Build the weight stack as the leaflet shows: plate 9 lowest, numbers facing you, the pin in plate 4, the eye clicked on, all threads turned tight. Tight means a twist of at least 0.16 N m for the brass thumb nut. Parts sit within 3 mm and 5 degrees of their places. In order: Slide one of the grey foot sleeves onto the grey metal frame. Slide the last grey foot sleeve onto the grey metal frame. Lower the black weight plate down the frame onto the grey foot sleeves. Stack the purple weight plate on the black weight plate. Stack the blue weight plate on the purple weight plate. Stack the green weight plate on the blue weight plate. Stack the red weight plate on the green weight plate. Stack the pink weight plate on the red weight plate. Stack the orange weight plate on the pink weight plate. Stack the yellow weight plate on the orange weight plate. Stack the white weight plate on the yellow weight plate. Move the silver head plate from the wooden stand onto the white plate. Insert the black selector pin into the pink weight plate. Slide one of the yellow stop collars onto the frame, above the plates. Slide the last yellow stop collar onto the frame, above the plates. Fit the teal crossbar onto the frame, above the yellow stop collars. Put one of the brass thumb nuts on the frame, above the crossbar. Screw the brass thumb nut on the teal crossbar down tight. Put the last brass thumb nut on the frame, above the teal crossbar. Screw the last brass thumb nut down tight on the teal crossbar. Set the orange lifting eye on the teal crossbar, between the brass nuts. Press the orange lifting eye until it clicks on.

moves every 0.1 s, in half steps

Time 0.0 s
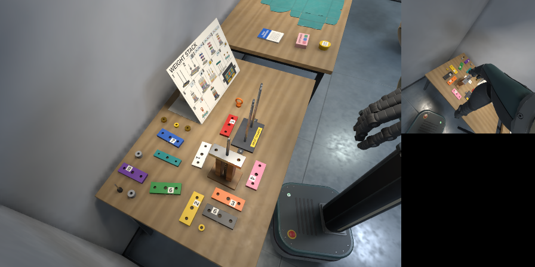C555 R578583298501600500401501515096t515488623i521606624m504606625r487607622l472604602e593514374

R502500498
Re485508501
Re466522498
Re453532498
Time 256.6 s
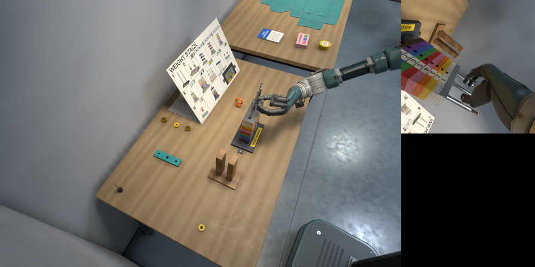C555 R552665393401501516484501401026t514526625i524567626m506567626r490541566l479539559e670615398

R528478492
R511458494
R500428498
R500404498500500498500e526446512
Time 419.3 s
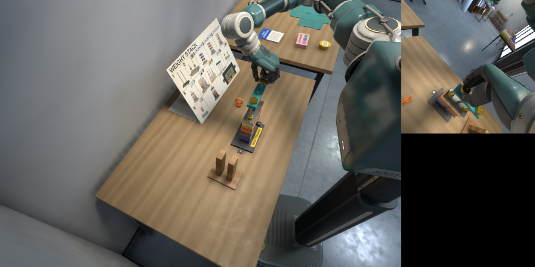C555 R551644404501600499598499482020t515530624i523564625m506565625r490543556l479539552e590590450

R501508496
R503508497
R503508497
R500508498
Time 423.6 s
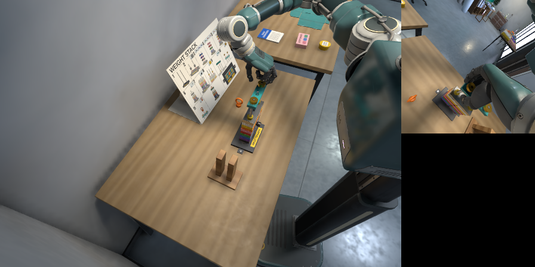C555 R548647407502600500598498483036t515524624i523570625m508579627r490540566l479539560e587592450

R485500456m498489497
R479500454m499488496
R500500465i498490499m500492497
R546500486i498487498m500500501
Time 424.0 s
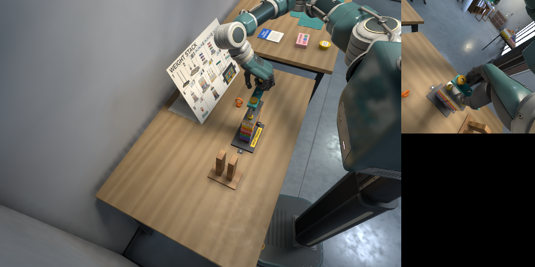C555 R546647398502600500599498483033t515523624i524576626m506567623r490540566l479539560e581593448

R564500508500500500500i499490498m500503501
R540498523i500498500m500504502
R513498534i501502501
R512500539t505503500i501503501
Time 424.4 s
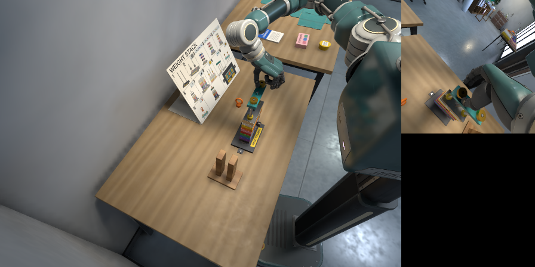C555 R554647402501600500599499483036t509518624i523568625m506570626r490540566l479539560e591592450

R507500541t507506500i500502500
R489500532t507509500
R469500518
R460498503t500501500e467498499
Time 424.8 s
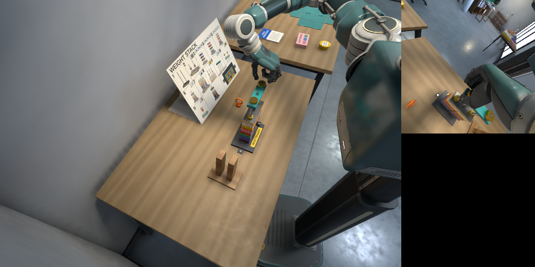C555 R552648410502600500598498483031t517525624i524570625m506571626r490540566l479539560e593591450

R468498489t498499500
R483498476t498498500
R493500466m500495498
R493500457m499492498
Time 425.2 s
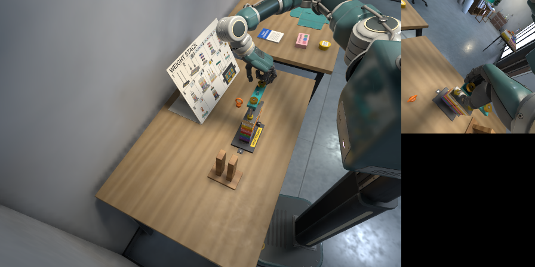C555 R548648407502600500599498483036t515523624i523570625m508579627r490540566l479539560e587591450

R488500454m498488497
R479500454m498487497
R500500465i498491499m499491497
R545500483i498487499m501500500
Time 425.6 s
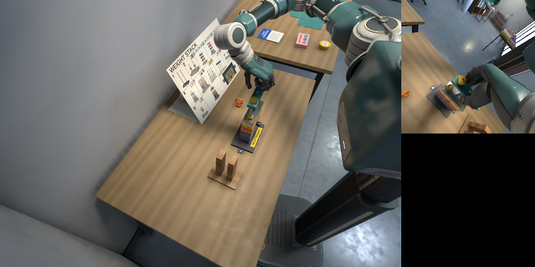C555 R546648398502600500599498483033t515523624i524576626m506566624r490540566l479539560e581593448

R564500508i499490499m501504501
R539498525i500498500
R513498534i500502500
R512500539
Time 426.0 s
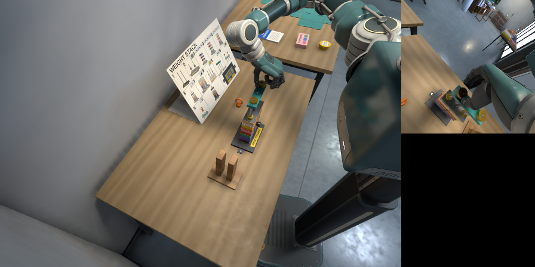C555 R554648402501600500599499483036t509518625i523568625m507570625r490540566l479539560e591591450

R507500541t507506499
R489500532t507509499
R467498517
R460498503t500501500
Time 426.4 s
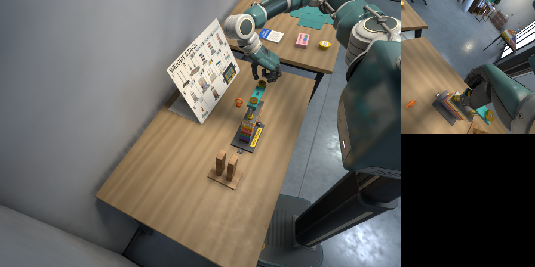C555 R552648410502600500598498483030t517525624i523570625m507570625r490540566l479539560e593591450

R470500489t498499500
R485500474
R492500463m499497500e480498500
R491500457m498493499
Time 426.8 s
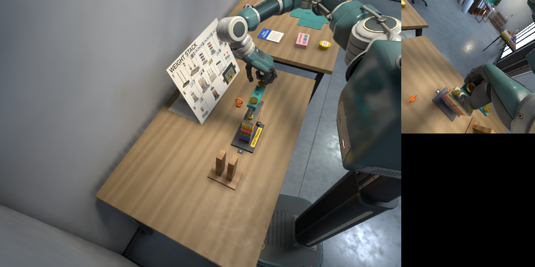C555 R548648407502600500599498483035t515524624i523570625m508578627r490540566l479539560e587592450

R490498453m497490498
R491500447m498488498
R493500456i499492499m499493498
Ri499491499m501500500
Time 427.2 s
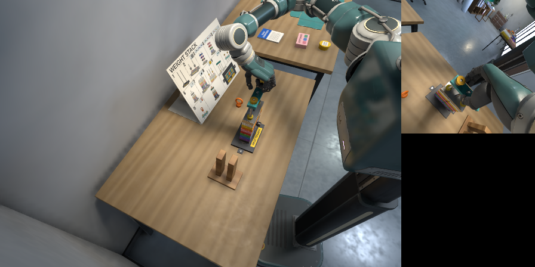C555 R546648397502600500599498483031t515524624i524572625m505567625r490540566l479539560e580593448

R503500495i500498500m501503501
hold
Ri500501500
R501498496i500501500m500501500
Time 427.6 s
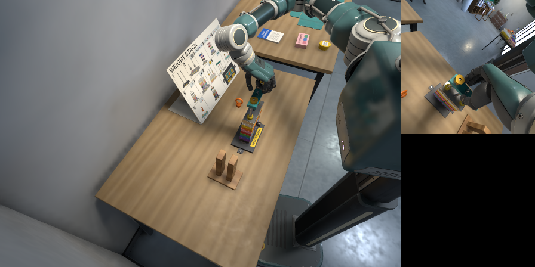C555 R547648397502600500599498483031t515524624i524570625m506570626r490540566l479539560e580593448

hold
R499500496
hold
hold
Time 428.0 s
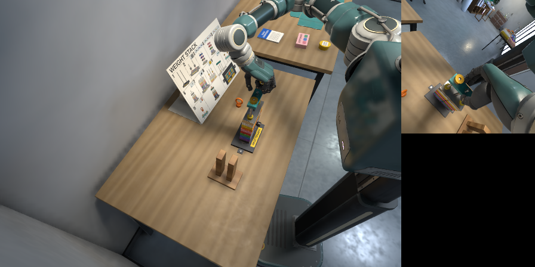C555 R546648397502600500598498483032t515524624i524570625m506571626r490540566l479539560e580593448

hold
R534498503
R559498511
R546498523
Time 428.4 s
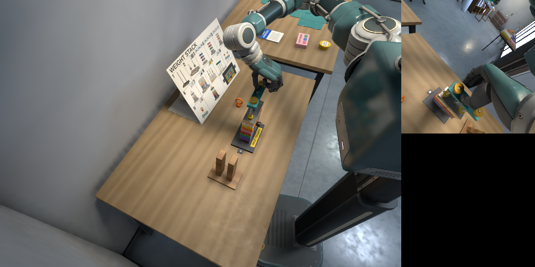C555 R554648399501600500599499483032t515523624i524570625m506571626r490540566l479539560e587592449

R515500532
R508500539t503501501
R511500541t507504501
R500500539t509507500
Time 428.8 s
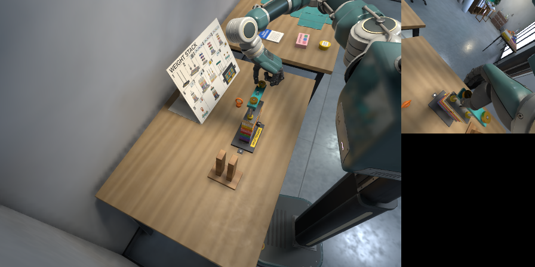C555 R555648407502600500599498483036t514519625i524570625m506571626r490540566l479539560e595591450

R477500528t507509499
R461500510t501503500
R460498495t498499500
R476498480
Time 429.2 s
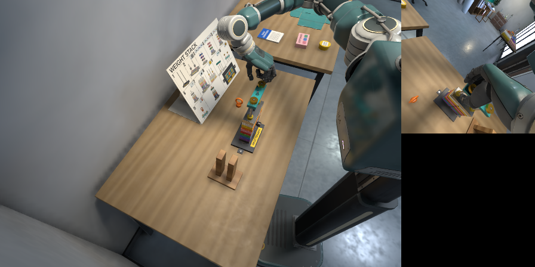C555 R548648409502600500599498483034t516524624i524570625m507575626r490540566l479539560e590592450

R490500469
R495500460m498493498
R489500457m498490498e472496496
R481500457m498487497e468498495
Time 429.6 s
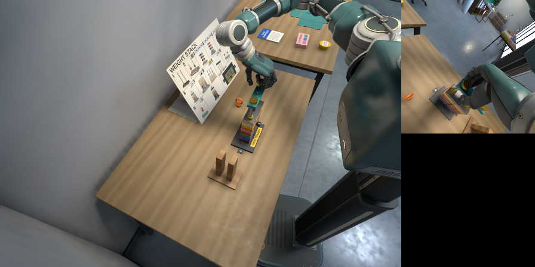C555 R547648402502600500599498483038t515523624i526579626m506574626r490540566l479539560e584592449

R482498459i498493499m499489497
R522500474i497487499m500496499
R561500495i498486498m501502501
R556500516i500494499m501504501
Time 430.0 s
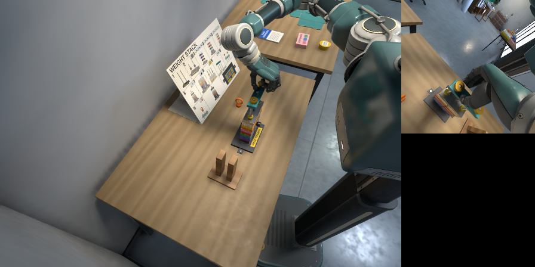C555 R553648399502600500599498483030t515523624i523567625m506568625r490540566l479539560e586592449

R524498530i501501500
R510500537i501503501
R512500539t506504500i500503501
R498500536t507507499
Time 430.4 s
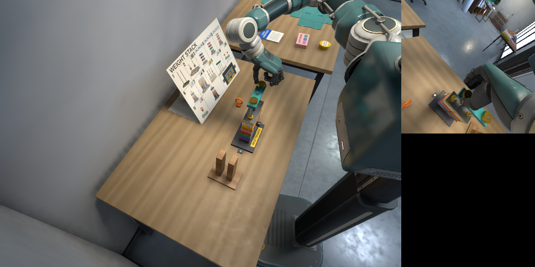C555 R555648407502600500599498483035t514520625i524570626m506570625r490540566l479539560e594591450

R478498526t505508499
R463498510t500502500
R462500496
R475500482t498499500
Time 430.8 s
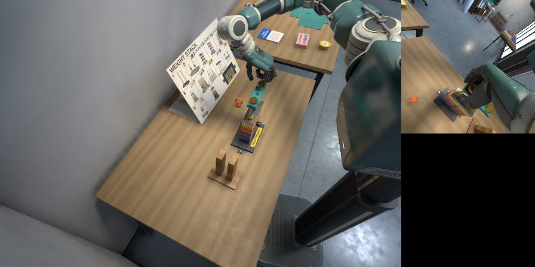C555 R548648409502600500599498483034t516524624i523570626m507575626r490540566l479539560e590592450

R490500471t499499500
R493500459m498494499
R490500455m497491499
R481500455m497487498e468500495
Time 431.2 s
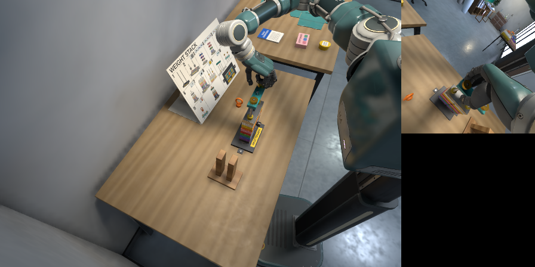C555 R547648402502600500599498483039t515523624i525579627m506574626r490540566l479539560e585593449

R483500457m499488497
R522500474i498487498m500496499
R562500495i499486497m501502500
R556498516i499494498m501504501
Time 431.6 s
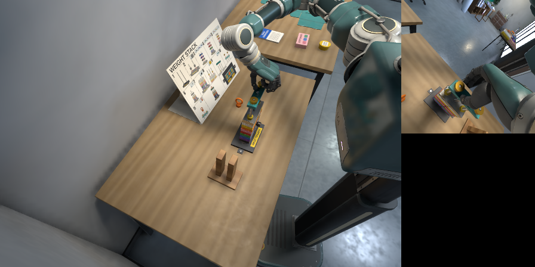C555 R553648399502600500599498483030t515523624i523567624m506568625r490540566l479539560e586592449

R524498530i500501500
R510500537i500504501
R511500541t506504500m500501500
R498500536t507507500
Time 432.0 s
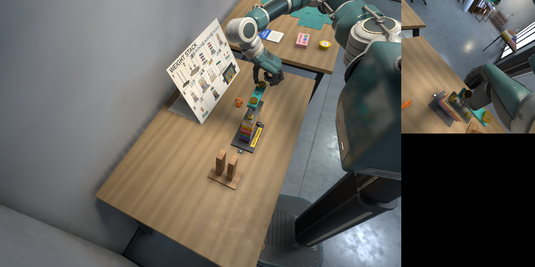C555 R555648407502600500599498483035t514520625i523570625m506570625r490540566l479539560e594591450

R478500526t505508499
R461500510t501502500
R462498496t499500500
R478498481t498499500
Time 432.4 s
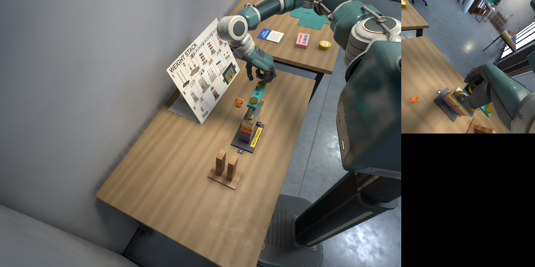C555 R548648409502600500599498483034t516524624i523570625m507575626r490540566l479539560e590592450

R490498469
R493500459m498494499
R490500455m498490498
R490500451i500499500m498487497e472496496
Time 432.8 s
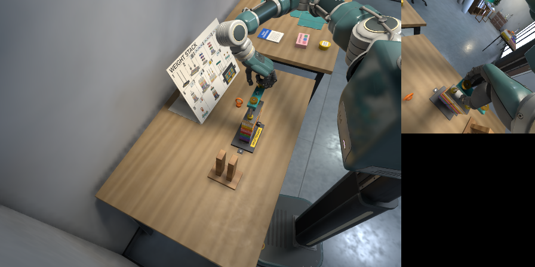C555 R547648402502600500599498483037t515524624i525578626m506573626r490540566l479539560e585593449

R491500449i499492499m499488497e472496496
R495500466i498489499m500497499e484502497
Ri499492499m501503501
Ri500499500
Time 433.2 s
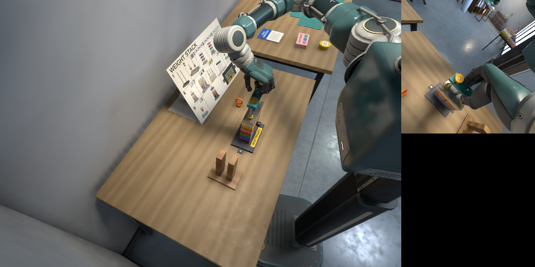C555 R546648396502600500599498483030t515524624i523568625m506568625r490540566l479539560e579593448

Ri500502500m500503501
hold
hold
R532498503
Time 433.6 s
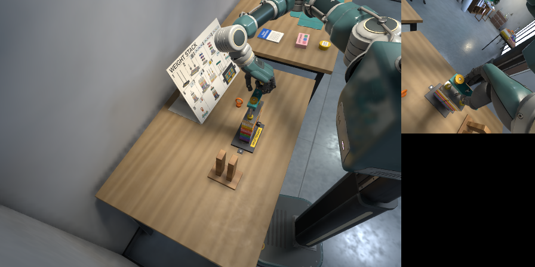C555 R547648397502600500599498483032t515524624i523570625m506570625r490540566l479539560e580593448

R559498511
R546498523
R515500532
R506500538
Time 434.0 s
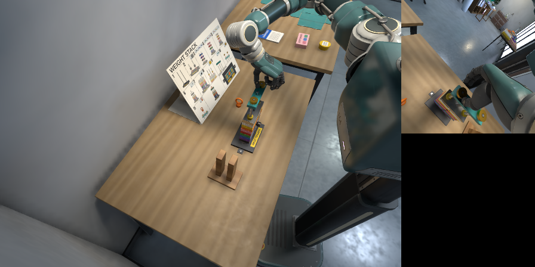C555 R554648402501600500599499483036t509519624i523570625m506570625r490540566l479539560e590591450

R511500541t507504500
R500500539t509507500
R477500528t506508500
R461500510t501502500
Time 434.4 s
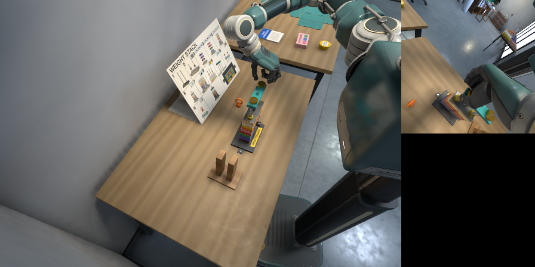C555 R552648410502600500598498483031t517525624i523570625m506570625r490540566l479539560e594591450

R462500496t498499500
R478498481
R490498469
R493500459m499494499
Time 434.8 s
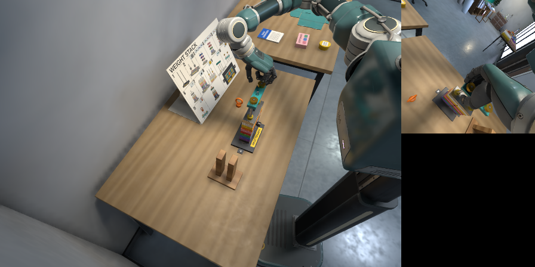C555 R548648407502600500599498483037t515523624i523570625m508579627r490540566l479539560e588592450

R487500456m498490498
R481500455i500499500m498488497
R483500457i498493500m499488497
R522500474i498487499m500496499e516492503
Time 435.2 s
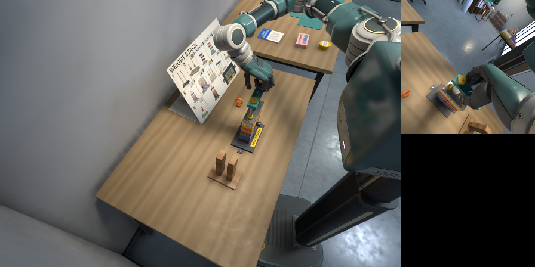C555 R546648398502600500599498483033t515523624i524576626m506567624r490540566l479539560e580594448

R561500495i498487499m501502501
R556498516m501504501
R524498530i500501500
R510500537i501503500
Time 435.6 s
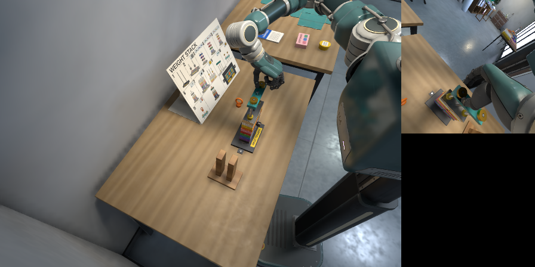C555 R554648402501600500599499483036t510519624i523568625m507570625r490540566l479539560e590591450

R511500541t506504500i501503500
R498500536t507507500
R478500526t505508499
R463498510t501502500
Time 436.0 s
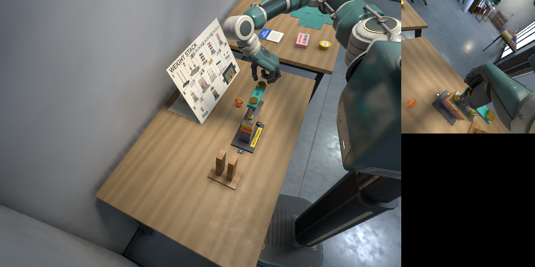C555 R552649410502600500598498483031t517525624i524570625m507570625r490540566l479539560e594591450

R462498496t499499500
R475498482
R490500471
R493500459m498494499
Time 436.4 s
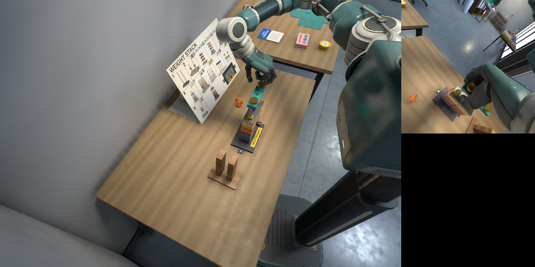C555 R548649407502600500599498483036t516523624i524570625m509579627r490540566l479539560e588592450

R490500455m497491498
R481500455m497487497
R483500457m499488497
R520500474i497487499m500495499
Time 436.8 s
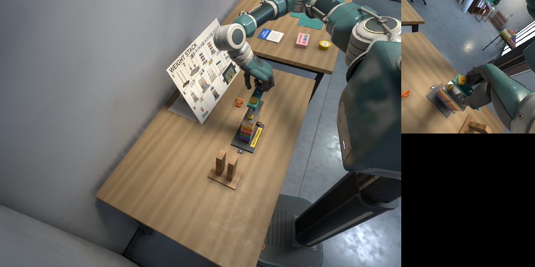C555 R546648398502600500599498483034t516523624i524577626m506566624r490540566l479539560e581594448

R561500495i498486499m501502501
R556498516i499493499m501504501
R524498530i500501500
R510500537
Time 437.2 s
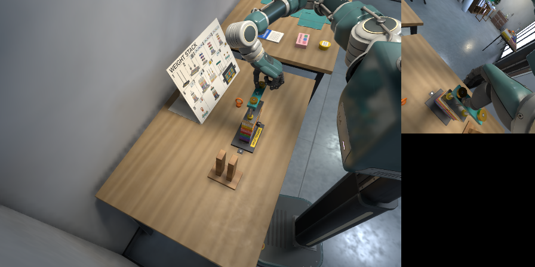C555 R554648402501600500599499483035t509519624i523568625m507570625r490540566l479539560e590592450

R511500541t507504500i501503500
R498498536t507507499
R478498526t504507499i500501500
R461498510t500501500e471498500
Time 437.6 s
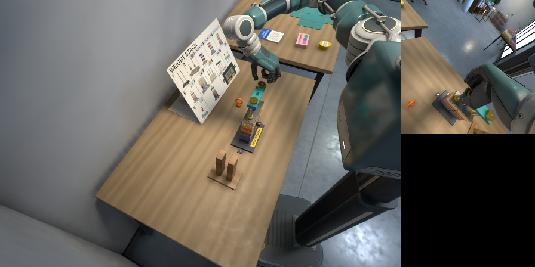C555 R552648410502600500598498483031t517525624i524570625m507570625r490540566l479539560e594591450

R462500496
R477500483
R490500471t499499500
R493498459
